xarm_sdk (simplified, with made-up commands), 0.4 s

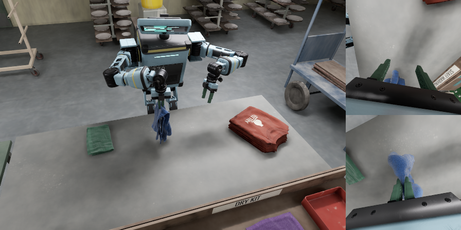R 512 -128 1099, 1 1 -100, 12 99 1, 7. L 447 196 1052, 22 -23 -95, 97 12 20, 69. Base. Camera 1590 -373 2004, -72 21 -66, 26 96 3
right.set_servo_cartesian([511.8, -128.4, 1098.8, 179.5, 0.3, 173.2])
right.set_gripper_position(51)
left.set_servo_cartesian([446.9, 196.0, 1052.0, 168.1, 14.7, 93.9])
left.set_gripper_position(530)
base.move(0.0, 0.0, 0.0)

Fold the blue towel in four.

right.set_servo_cartesian([507.2, -110.1, 1099.5, 179.5, 0.3, 155.3])
right.set_gripper_position(43)
left.set_servo_cartesian([433.4, 208.7, 1045.8, 167.6, 14.4, 94.7])
left.set_gripper_position(507)
base.move(0.1, -0.1, 0.0)
